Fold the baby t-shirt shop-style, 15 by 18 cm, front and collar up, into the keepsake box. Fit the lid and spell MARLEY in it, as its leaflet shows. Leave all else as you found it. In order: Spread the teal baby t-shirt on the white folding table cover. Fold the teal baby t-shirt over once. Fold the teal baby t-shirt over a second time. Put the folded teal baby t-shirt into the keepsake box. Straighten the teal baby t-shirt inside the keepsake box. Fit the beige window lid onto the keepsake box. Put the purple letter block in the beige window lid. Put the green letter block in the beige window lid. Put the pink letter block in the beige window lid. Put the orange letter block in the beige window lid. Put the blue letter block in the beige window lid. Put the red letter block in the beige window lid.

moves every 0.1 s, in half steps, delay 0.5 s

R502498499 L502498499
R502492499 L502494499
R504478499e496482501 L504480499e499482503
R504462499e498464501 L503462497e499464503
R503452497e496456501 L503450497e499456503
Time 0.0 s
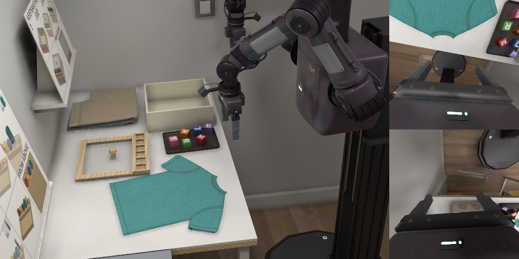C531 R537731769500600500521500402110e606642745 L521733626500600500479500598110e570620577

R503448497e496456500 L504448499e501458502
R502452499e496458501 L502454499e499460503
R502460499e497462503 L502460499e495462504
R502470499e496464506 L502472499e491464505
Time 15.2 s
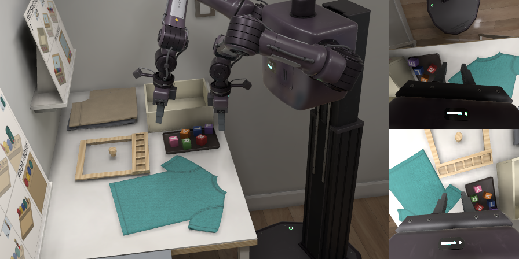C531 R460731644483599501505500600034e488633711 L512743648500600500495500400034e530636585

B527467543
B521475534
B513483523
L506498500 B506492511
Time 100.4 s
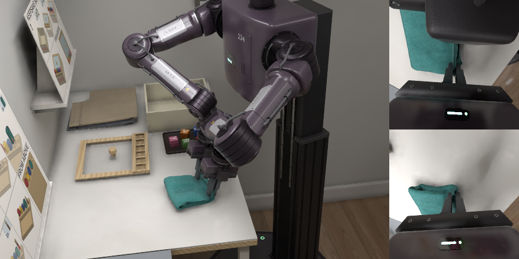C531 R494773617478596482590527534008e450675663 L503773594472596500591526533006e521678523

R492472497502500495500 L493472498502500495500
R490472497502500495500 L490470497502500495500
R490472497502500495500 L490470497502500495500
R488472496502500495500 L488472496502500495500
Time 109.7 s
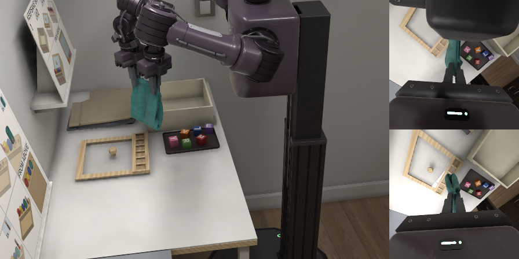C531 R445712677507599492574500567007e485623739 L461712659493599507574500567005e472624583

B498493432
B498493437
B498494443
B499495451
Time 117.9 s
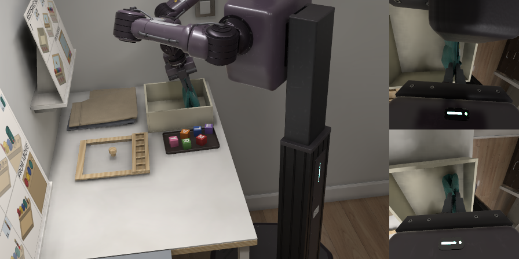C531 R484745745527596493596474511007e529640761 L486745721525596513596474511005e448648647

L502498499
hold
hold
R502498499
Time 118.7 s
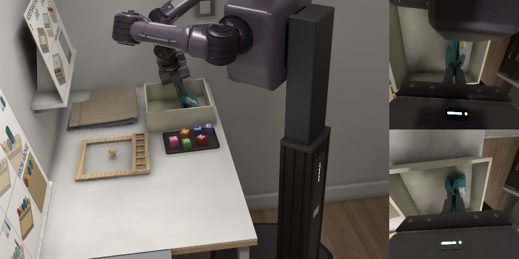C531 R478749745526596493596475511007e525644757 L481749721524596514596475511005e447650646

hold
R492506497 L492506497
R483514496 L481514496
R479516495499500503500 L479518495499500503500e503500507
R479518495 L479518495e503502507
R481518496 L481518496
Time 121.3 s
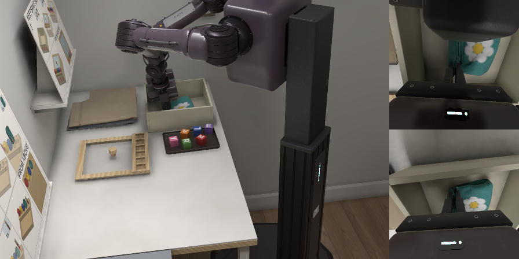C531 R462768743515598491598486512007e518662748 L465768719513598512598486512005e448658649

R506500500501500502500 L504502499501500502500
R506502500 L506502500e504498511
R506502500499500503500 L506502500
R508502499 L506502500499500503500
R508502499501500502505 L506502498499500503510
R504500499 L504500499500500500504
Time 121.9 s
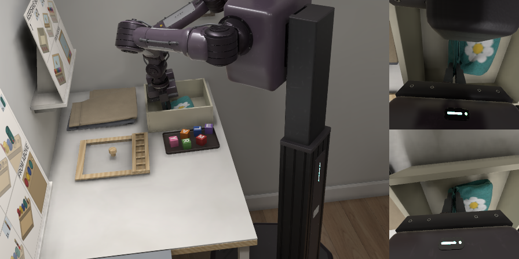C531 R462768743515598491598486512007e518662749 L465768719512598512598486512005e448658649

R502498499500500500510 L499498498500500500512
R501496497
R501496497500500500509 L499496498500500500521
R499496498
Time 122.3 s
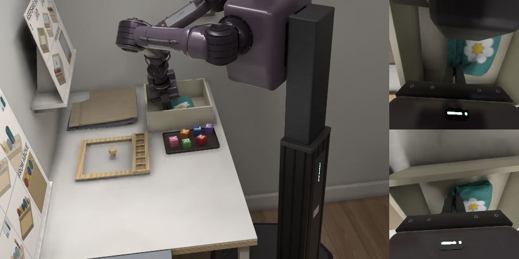C531 R463769743514599491599487512007e519661750 L466769719511599512599488512005e449657650

R499496498 L499496498
R499496498 L497496497501500502500
R495496498501500502500 L493496498
R492496497500500504500 L490498497499500503500
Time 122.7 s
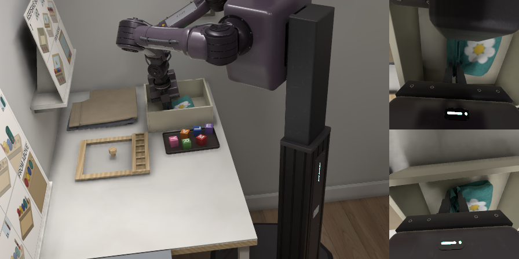C531 R463769743513599491599488512017e519661751 L466769719511599512599488512009e449657650

R490496495 L486498497500500504500
R486496497500502504500 L486496497500500504500
R483494496500500506500 L483494496500500506500
R483492496499500509500 L481492496499500509500
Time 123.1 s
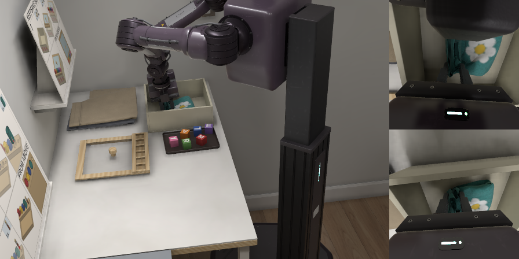C531 R462768743513599491599488512026e519661750 L465768719510599512599488512026e449657650

R481492496499500509500 L480490497499500509500
R482490498499500509500 L480490497499500509500
R483488496499500509500 L481490496499500509500
R490486497498500507500 L490488495498500507500
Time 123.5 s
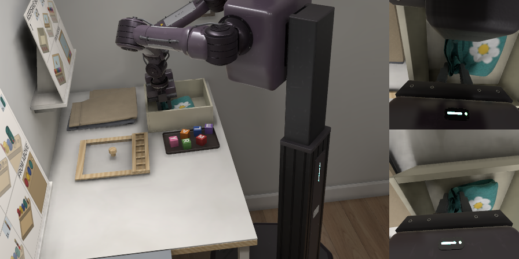C531 R459768743510599491599491511026e518661749 L462768719508599512599491512026e449656650

R497486499 L497486497
R502484499 L502482499
R504480499 L504480499
R506478500 L504478499
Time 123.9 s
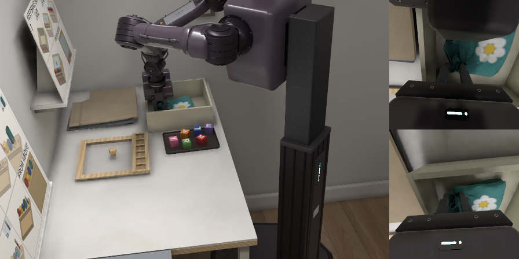C531 R455766742504599490599497512026e519661750 L458766718502599511599497512026e449654649

R508476499 L506478500
R508476499 L506476500
R506476500 L506476500e504482505
R508478499 L506476500e504482505
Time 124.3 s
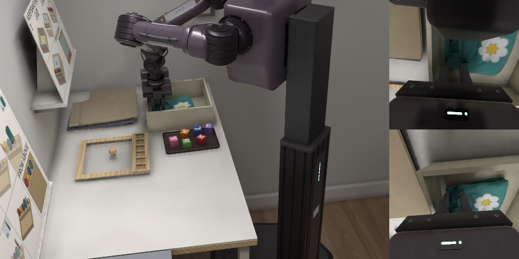C531 R453764742501599490599500512026e520659751 L456764718499599510599500512026e449652649

R508476499 L506478500
R508478499 L508478499
R507480497 L507480497
R508478499 L506480498
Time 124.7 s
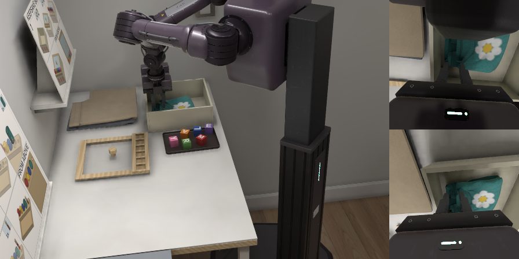C531 R454759742501599490599500512026e521656754 L457759718499599510599500512026e448650648

R509478501 L506480500
R509480501 L509478501
R510480498 L511478500
R510478498 L508480499
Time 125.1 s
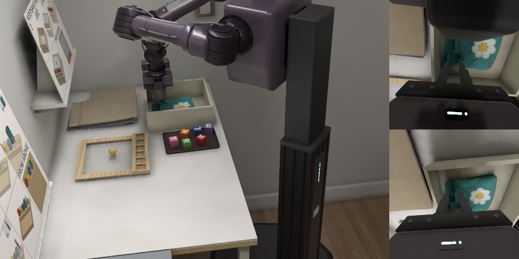C531 R455754742501599490599500512026e523653756 L458754718499599510599500512026e448646648

R511480500 L508480499
R511484500 L511482500
R508486499 L508486499
R508486499 L506488500
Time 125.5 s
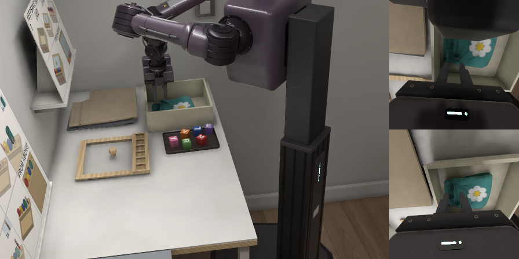C531 R456750742501599490599500512026e524650757 L459750718499599510599500512026e448644647

R506490500 L506490498
hold
L502498499
hold
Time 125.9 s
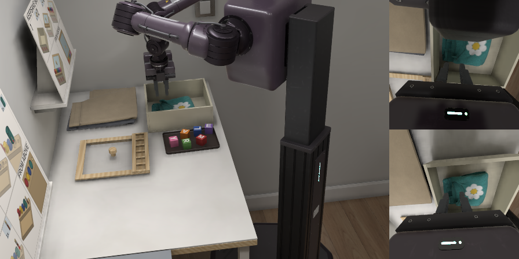C531 R458746742501599490599500512026e526648759 L461746719499599510599500512026e448642647

hold
R504498499
hold
R499500498501500502496 L501500497501500502496
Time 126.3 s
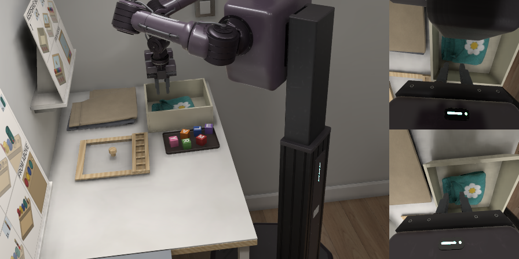C531 R459744743501599490599500512026e527647760 L462744719499599510599500512026e449641646

R497506497500500504500 L497506497500500504500
R492512497500500506489 L490514497500500506489
R489518498499500509500 L486518497499500509500
R486522497499500509488 L486522497499500509483
R486526497499500509500 L486526497499500509500
R486528497498500511500 L488528496497500510500e507512519
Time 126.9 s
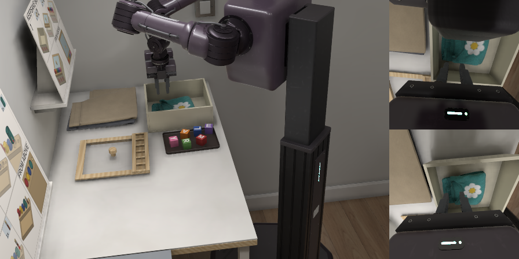C531 R459744743501599490599500512026e527647760 L462744719498599510599500512026e449641647

R489526498500500511500 L488528496498500511500e507512519
R492526497499500509491 L489526498499500509492e506516517
R492528497498500507500 L490528497500500506500e505518513
R492530497498500507500 L490528497500500506500e505520513
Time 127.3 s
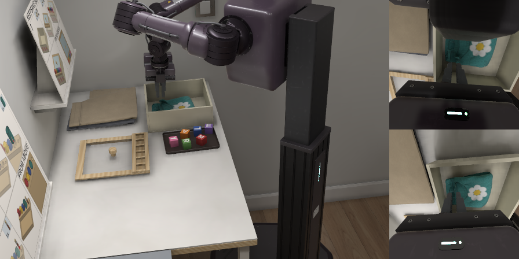C531 R456748742495599489599506512009e528650761 L459748718493599510599506512008e449643648

R490528497500500506500 L492528497500500506500e505520513
R495528498500500506500 L494530496500500506500e505524513
R497530497 L497530497500500504500e500538506
R497530499500500504500 L495528498500500504500e500538506
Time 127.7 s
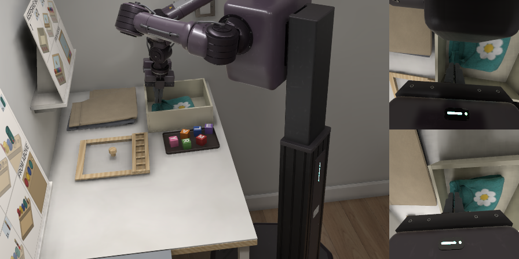C531 R453755742488599488598513512000e528654762 L456755718486599509598513512000e450645652

R497528499 L497528497500500504500e503528507
R499524498499502503500 L499524498
R499516498 L499516498501500502500
R502510499501500502500 L501510497
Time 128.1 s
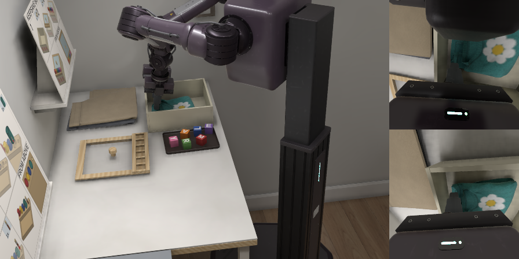C531 R451761742484598488598518512000e528658762 L454762718481598508598518512000e451649654

hold
L502500499
hold
hold
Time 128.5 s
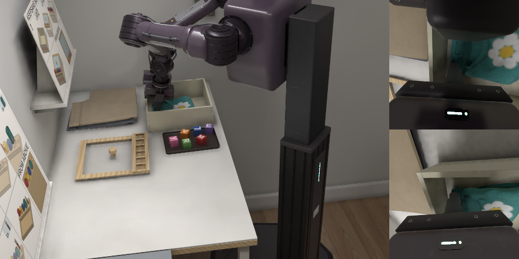C531 R450768742482597487597520511000e528663761 L453768718479597508597520512000e451655655

R501500497 L501500497
R501502497 L501502497
R503506497 L501506497
R503508497 L503508497e499516498
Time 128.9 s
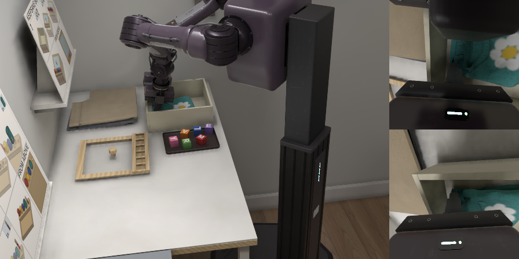C531 R450770742481597487597521511000e528664761 L452769718478597508597521512000e452656655

R503508497e490504491 L503508497e500522494
R501506497e492502490 L501506497e500522496
R501504497 L501506497
R505508496 L502508495
R502504499 L501506497
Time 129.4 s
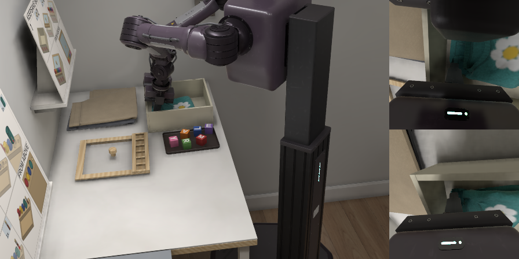C531 R450771741481597487597521511000e528664760 L452771718478597508597521512000e452657655

R502504499 L501504497
hold
hold
hold
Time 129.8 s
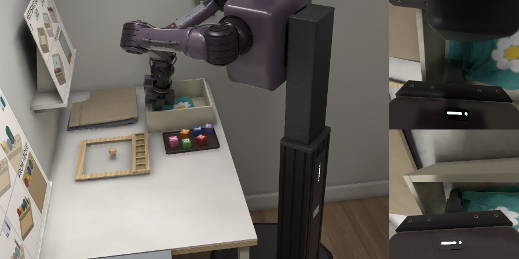C531 R450773741481597487597521511000e527665760 L453773717478597508597520512000e451661654

R504502499 L504500499
R506500500
R509500501 L508500499
R511502500 L511500500
R513500499 L511500500
R515500499 L511500500
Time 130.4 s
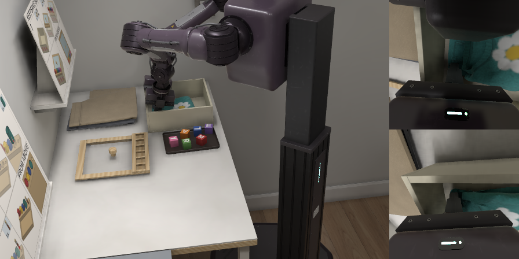C531 R450773741481597487597521511000e527665759 L453773717478597508597521512000e451661654

R513502501 L513500499
R513500501 L513500499
R513500499 L511500500
R513502499 L511500500
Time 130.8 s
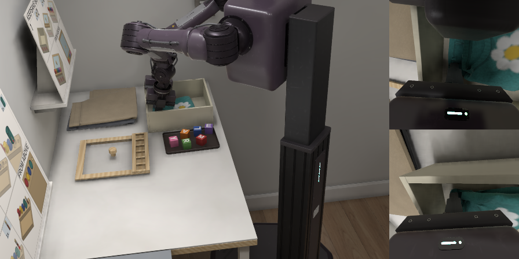C531 R451773741481597487597521511000e528665760 L454773717478597508597521512000e451661654

R511500502 L511500500
R513500501 L511500500
R513502501 L511500500
R511500500 L509500501
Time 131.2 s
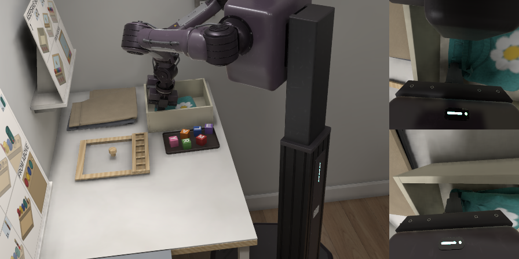C531 R453773741481597487597521511000e529665762 L456773717478597508597521512000e452662655

R511500500 L509500501
hold
R506500500 L504500500
hold
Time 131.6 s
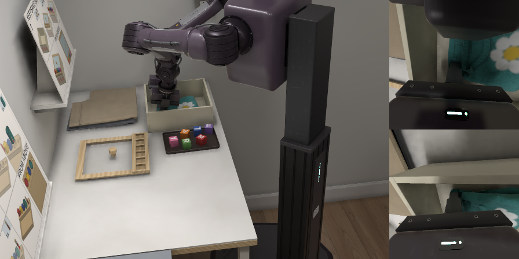C531 R455773742481597487597521511000e531664763 L458773718478597508597521512000e452662655

hold
hold
hold
R504500499 L504500499
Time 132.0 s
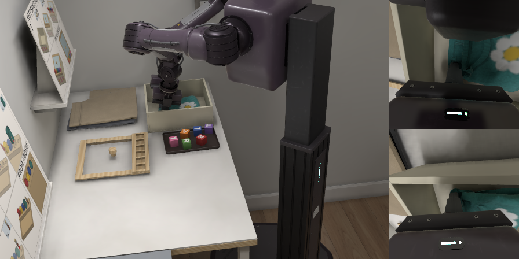C531 R457773742481597487597521511000e532664764 L460773718478597508597521512000e453662656

R508500499 L506500500
R511500500 L509500501
R511500500 L511500500
R508500499 L510500498
R508500499 L508500499
R510500498 L509500501
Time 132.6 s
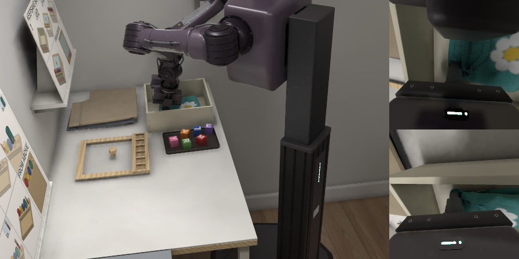C531 R457773742481597487597521511000e532664765 L460773718478597508597521512000e453662656

R510500498 L509498501
R506498500 L506496500
R502494499 L501492497
R499488498 L499488498
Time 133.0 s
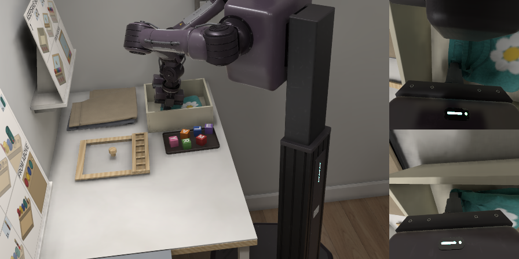C531 R459773742481597487597521511000e534664766 L462773718478597508597521512000e453663657

R499484498501500497500 L497484499499500498500
R501482497 L499482498
R500480496501500497510 L501482497500500496510
R501480497500500496506 L501482497502500495506
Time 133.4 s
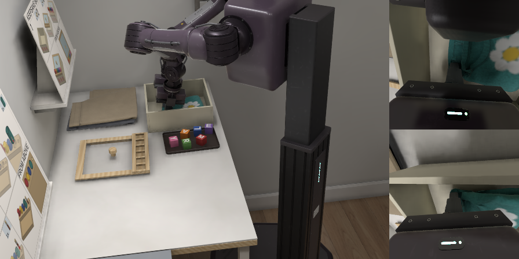C531 R460773743481597487597521511000e535664767 L463773719478597508597521512000e454663657

R501480497500500494509 L501480497502500495509
R502480499502500493500 L504480499500500494500
R506480498501500491506 L506480500501500491516e495486493
R508480499501500491500 L506480500501500491500
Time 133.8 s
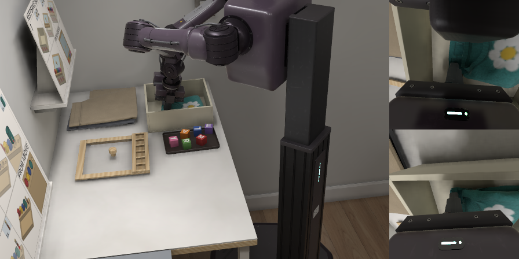C531 R460770743482598488597519511000e535662767 L463770719480598508597519511000e453661656

R510482498501500491520 L508482499501500491520
R511486500501500491500 L510486498501500491500
R511490500501500491506 L512490498501500491505
R515494501501500491500 L515494499501500491500
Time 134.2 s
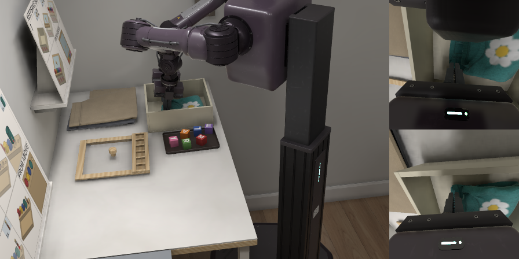C531 R460766743487598488598514512002e533660766 L463766719484598509598515512002e451659654

R517496500502500493504 L515496501502500493505
R517496500502500493500 L518498502502500493500
R517498500 L518498502
R515498501500500496500 L515498499500500496500
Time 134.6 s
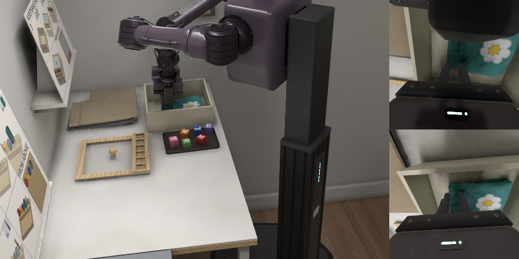C531 R462762743494599488599508511027e531657764 L465762719491599509599508512027e450657652

R513498499 L513500499
R508498499
R504500499502500499503
L501498497
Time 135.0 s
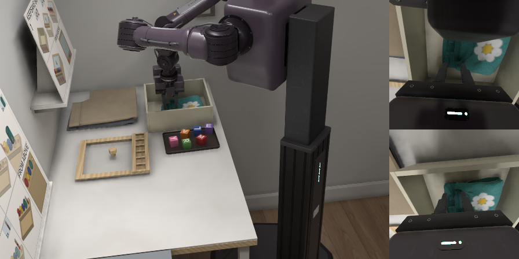C531 R465762743499599489599502511032e530656764 L468762719497599510599502512032e449657651

hold
hold
hold
hold
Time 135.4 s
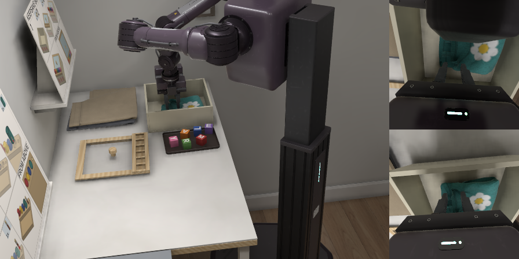C531 R467762743501599489599500511032e531656764 L470762720498599510599500512032e449658651

R502500499 L503500497
R503504503500500500497 L507504495
R506508504 L511508496
R506510504503500501500 L513510495497500499497
R504512505 L511512496
R503514503 L507512495
R502514499 L503514497
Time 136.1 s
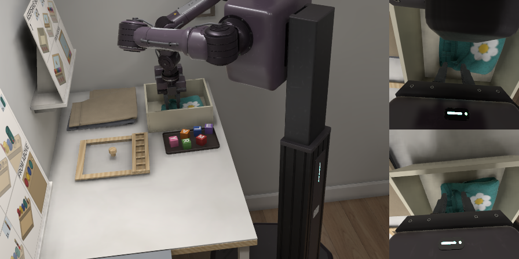C531 R467762743501599490599500511035e531656764 L470762719498599510599500512032e449658651

R501514497 L501514497
R501514497 L501514497
R503514497 L501514497
R502514499502500499497 L502516499
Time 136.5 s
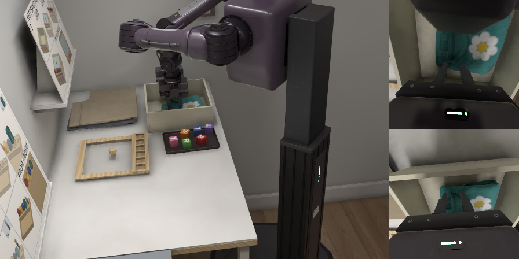C531 R468765745501600491599500512032e531657764 L472764719499600509599500512032e450659652

R502512499502500499497 L502514499
R502510499 L501510497
R501506497500500500497 L501508497
R501502497500500500496
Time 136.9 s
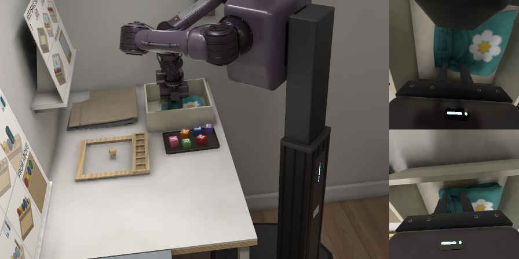C531 R468768745501600491599500511032e530660763 L472768718499600509599500512029e450662652

hold
R502500499
hold
hold
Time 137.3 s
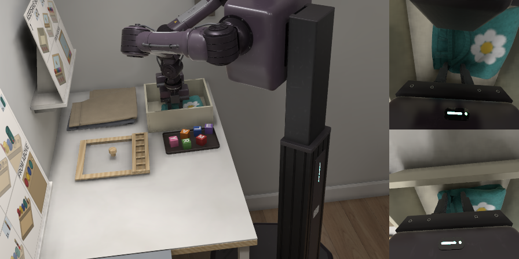C531 R468771745501600492599500511031e529661762 L472771718499600509599500512029e451664652

hold
R501498497501500502497 L502500499500500500496
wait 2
R502500499500500500497
hold
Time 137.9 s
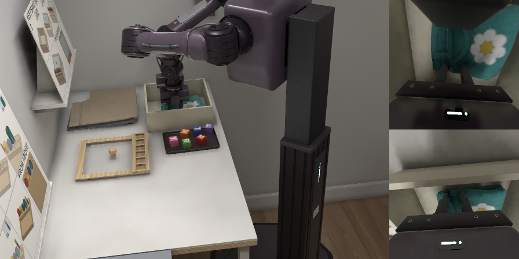C531 R468772745502600491599499512027e529662762 L472772718499600509599500512029e451664653

hold
hold
hold
L499498498
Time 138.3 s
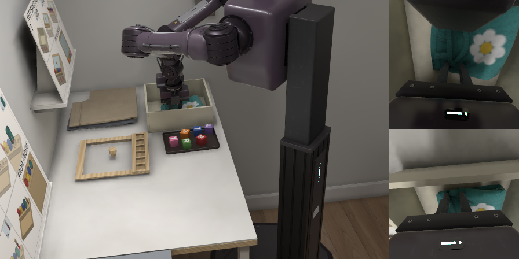C531 R468771745501600492599500512022e530662762 L473772719499600509599500512025e451664653

R501500497500500500503
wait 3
R502498499500500500497
hold
hold
R501500497500500500509
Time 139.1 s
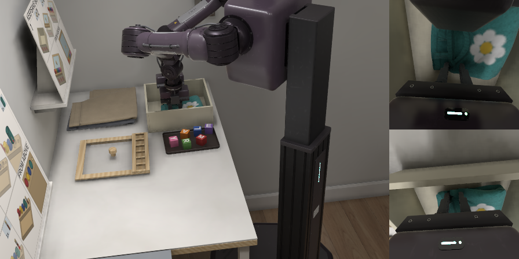C531 R468772745501600492599500512024e529662762 L472772719499600509599500512025e451664653

hold
hold
R502498499
hold
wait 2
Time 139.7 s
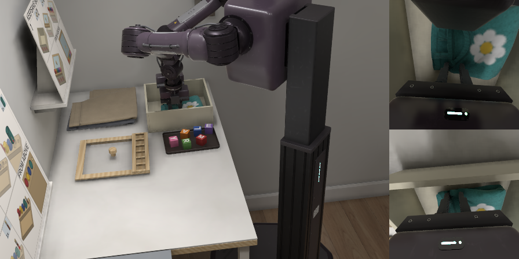C531 R468772745501600491599500512022e529662762 L472772719499600509599500512025e451664653

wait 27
R501500497501500502496 L501500497500500500496
R499500498
R499500498500500500492 L499500498500500500491
L497498499
R499500498500500500490 L497498497500500500490
R497500497500500500496 L497500499501500502496
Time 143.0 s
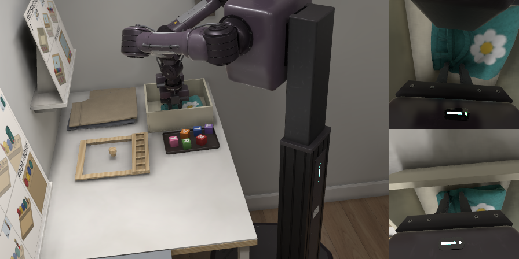C531 R468772745501600491599500512024e529662762 L472772719499600509599500512025e451664653

R497500497500500500495 L499500498501500502494
L499500498500500500500
R499500498501500502497 L499500496500500500497
L499500498
